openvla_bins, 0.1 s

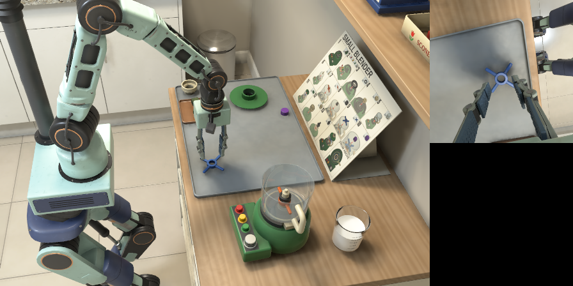R -9 23 1425, -1 72 70, -97 15 -17, 47. Base. Camera 1080, 0 -72 -70

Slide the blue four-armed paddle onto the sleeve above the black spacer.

128 128 128 128 129 130 87 128 128 128
